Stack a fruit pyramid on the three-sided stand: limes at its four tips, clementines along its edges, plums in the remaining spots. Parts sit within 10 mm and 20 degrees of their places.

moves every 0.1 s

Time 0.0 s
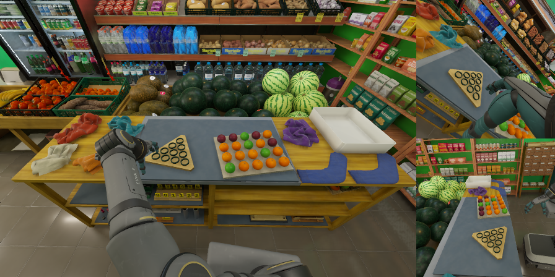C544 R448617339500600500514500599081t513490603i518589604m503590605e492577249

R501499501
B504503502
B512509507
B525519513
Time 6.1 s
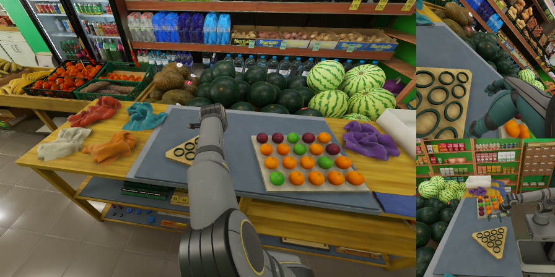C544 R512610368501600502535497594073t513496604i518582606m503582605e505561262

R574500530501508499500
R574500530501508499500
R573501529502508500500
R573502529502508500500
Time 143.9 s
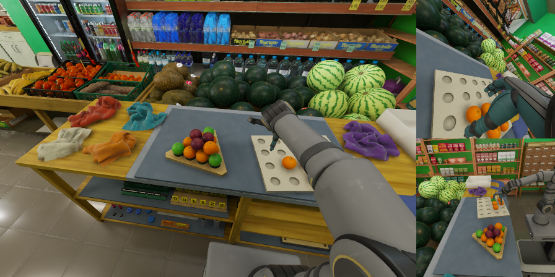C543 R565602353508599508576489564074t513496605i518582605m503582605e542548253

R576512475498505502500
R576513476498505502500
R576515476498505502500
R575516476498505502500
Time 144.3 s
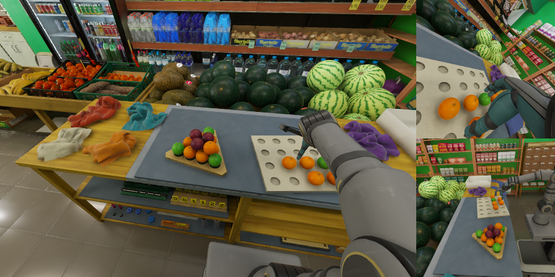C543 R588605346506600505579492560074t513496605i518582605m503582605e543548251

R575518476498504501500
R574520477498504501500
R568522479
R560523482499503501500
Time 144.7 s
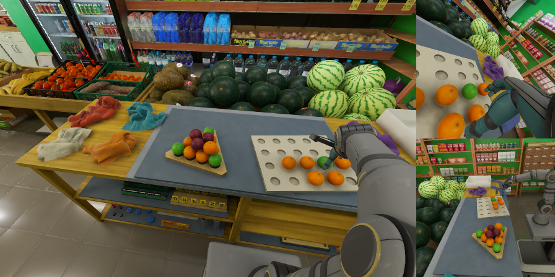C543 R609612339504600503582495558074t513496605i518582605m503582605e546548255

R545522486
R531520490
R518514495
R509508498
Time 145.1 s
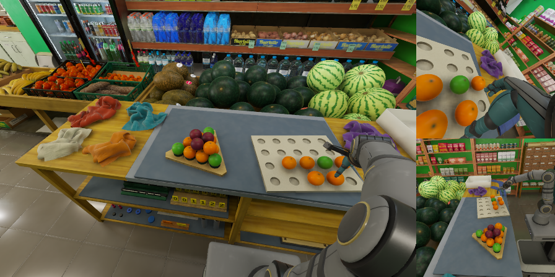C543 R619617336504600503582495556074t513496605i518582605m503582605e548549261

hold
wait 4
R499500501
R499501501
hold
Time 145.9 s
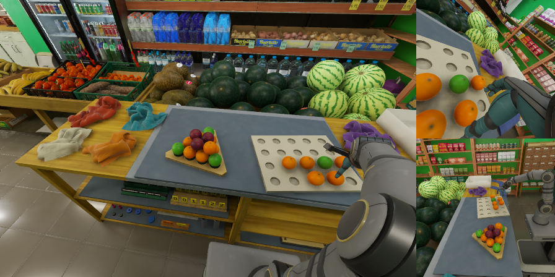C543 R619618336504600503582495556074t513496605i518582605m503582605e548549261

hold
hold
hold
R501519501t500505500i500494500m500495500
R502536502
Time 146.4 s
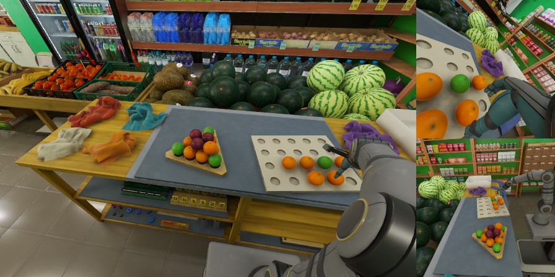C543 R619620336504600503582495556068t513499605i518579605m503579605e548549262

R502544502i500495500m500495500
R502538502t500504500i500494500m500495500
R501525501t500504500i500494500m500495500
Rt500504500i500495500m500495500
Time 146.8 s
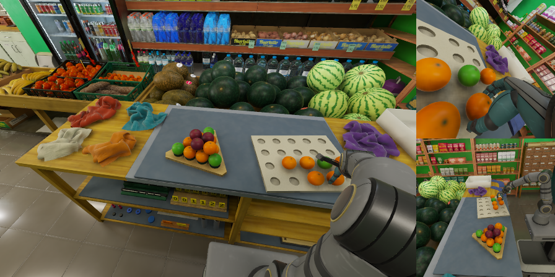C543 R620631337504600503582495556057t513503605i518572605m503573605e550550267

Rt500504500i500495500m500495500
Rt500504500i500499500m500495500
Rt500504500m500495500
Rt500501500i500498500m500499500
Rt500505500i499494500m500499500
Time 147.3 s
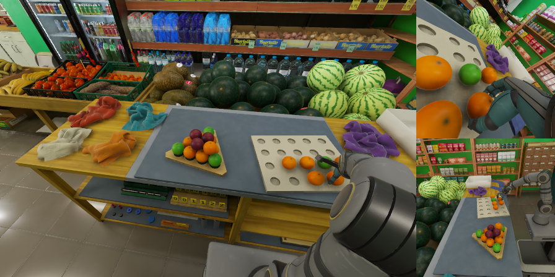C543 R620632337504600503582495556051t513506605i518570605m503570605e550550268

Rt500510500i499492500m500497500
R501499500m500497499
R501492500t500511499i500491499m500495499
R499483500
R492469502500499499500
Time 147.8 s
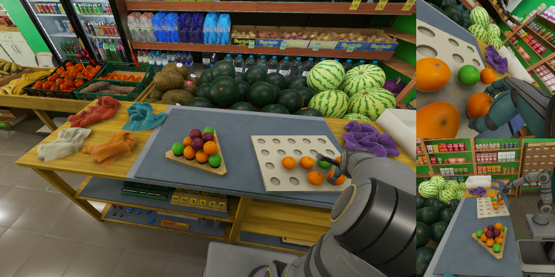C543 R620629337504600503582495556049t513507605i518568605m503568605e550550267

R482459505500497499500
R466455509500493500500
R451456513500489500500
R439462516500486500500
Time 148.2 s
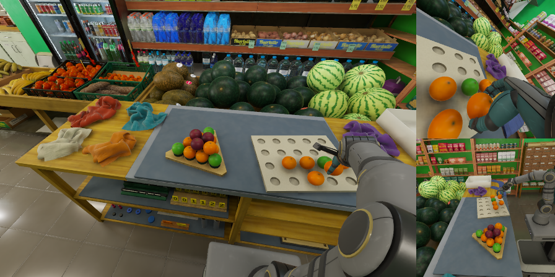C543 R612618339504600503579495561049t512507604i518568605m503568605e547548259

R432467517500483500500
R428473518500482500500
R426476518500481501500
R425479519500480501500
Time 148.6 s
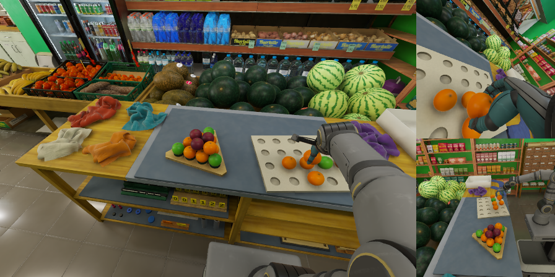C543 R588608345504600504566494575049t512507604i518568605m503568605e544548250

R424481519499478501500
R424484519500477500500
R423485519500477500500
R423487519500477500500
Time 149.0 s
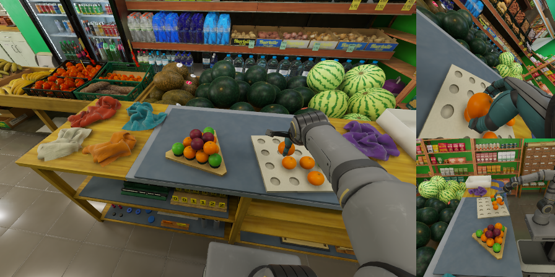C543 R565603350503600505547494588049t512507604i518568605m503568605e544549246

R423488520500477501500
R423490520500476501500
R423491520500476501500
R422492519500476501500
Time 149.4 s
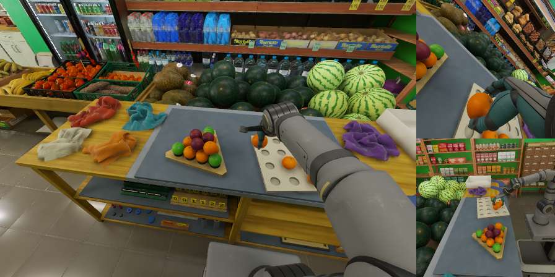C543 R542600356502600505524494597049t512507604i518568605m503568605e544548249

R423493519500477500500
R422495520500477500500
R422496520500478500500
R422498520500478501500
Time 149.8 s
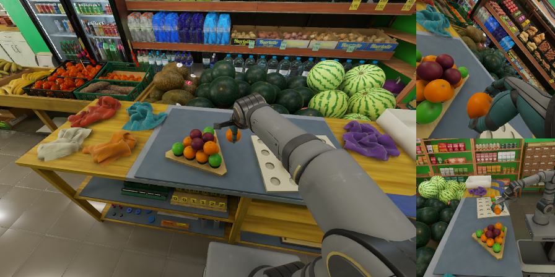C543 R519599362501600505500495600049t512507604i518568605m503568605e542548256

R423499520500479501500
R423501520500480501500t502511500i500493500
R423504519500482501500
R423508519500483501500
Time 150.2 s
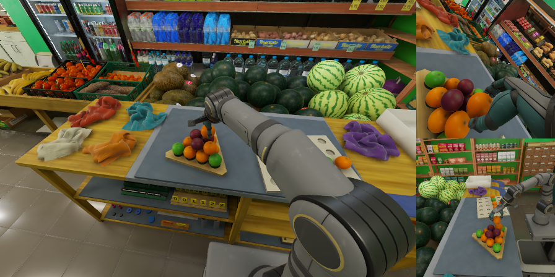C543 R495599368500600505480495598049t513507605i518568606m503568605e538550268

R426513518500485501500
R436523516501488501500
R450532513501492501500
R468538508
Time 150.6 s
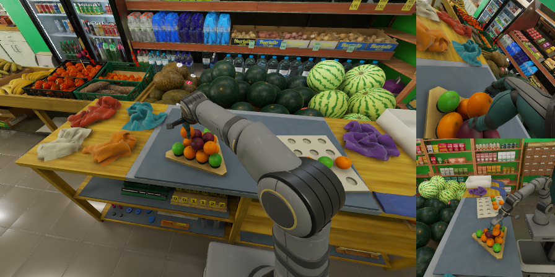C544 R478605371499600505469495595049t514507605i518568606m503568605e532553277

R484539504
R494533501500499500500t499511499
R499525500
R500515500
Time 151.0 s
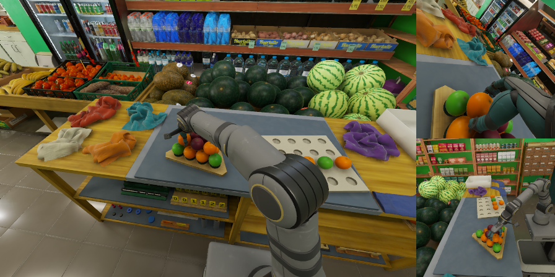C544 R475614371499600505467495594049t513507605i518568606m503568605e530555281

R501508500
hold
hold
hold
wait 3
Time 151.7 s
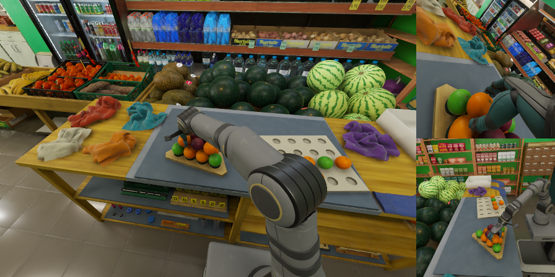C544 R475616371499600505467495594049t512507605i518568606m503568605e529555281

R502498500
hold
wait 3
R501501501t501506500i499496500m500499500
R502502501t499500500i500499500m500499500
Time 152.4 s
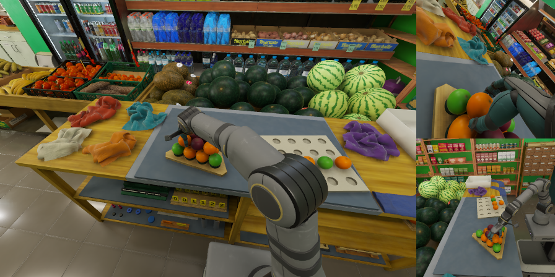C544 R475616371499600505467495594049t512507605i518568606m503568605e530555281

Rt500499500i500501500m500501500
Rt500499500i500502500m500502500
R501500500t500499500i500502500m500503500
R501499500t500498500i500503500m500503500
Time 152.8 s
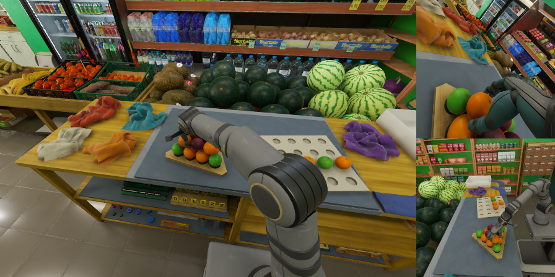C544 R475617371499600505467495594053t512505605i518571606m503571605e530555281

R501494500t500492500i500509500m500509500
R503487499t500491500i500511500m500511500
R511477498t500494500
R523470495500501500500
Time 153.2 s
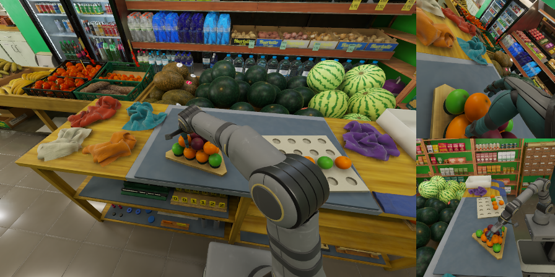C544 R476614371499600505467495594073t512496605i518582606m503581605e530555280

R541469492500503500500
R557472489500505500500
R569479487500506500500
R576486486500507500500
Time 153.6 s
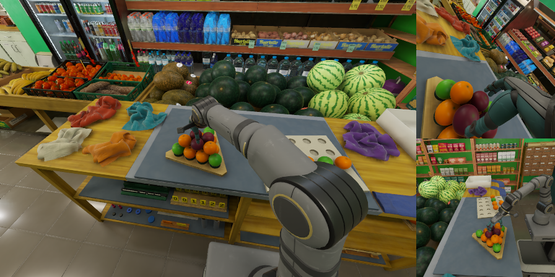C544 R490606369499600505471495596074t512496605i518583606m503582605e536551272

R578491485500507500500
R579495485500508500500
R580497485499508500500
R580499486499508500500
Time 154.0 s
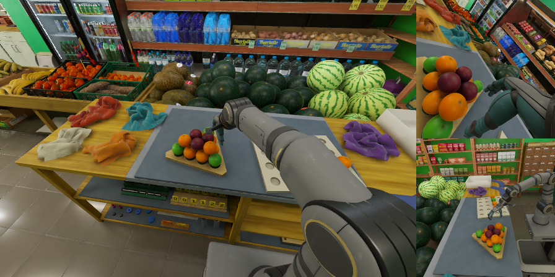C543 R511604366499600506478494597074t512496605i518583606m503582605e540549263

R580502486499508500500
R580504486500509500500
R580506486500509500500
R580507485500509500500
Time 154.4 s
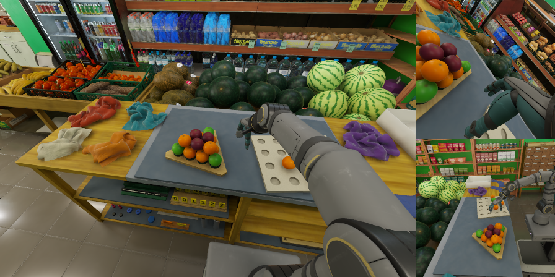C543 R535605362499600506487494599074t512496605i518583606m503582605e543548256

R579509486500508500500
R579511486499508500500
R578513486500507500500
R577516486500507499500
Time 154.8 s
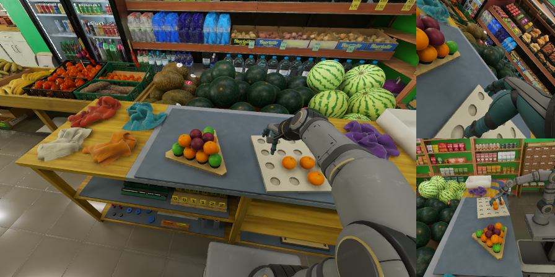C543 R556608358499600506494494600074t512496605i518583606m503582605e544548255

R571519488500506499500
R562521490500505499500
R547522493
R532520495
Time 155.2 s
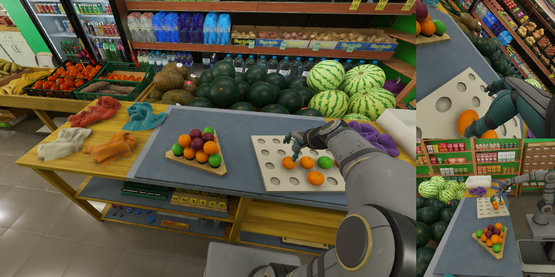C543 R578614355500600506500494600074t512496605i518583606m503582605e546548259

R518515497
R509508499500501500500
hold
hold
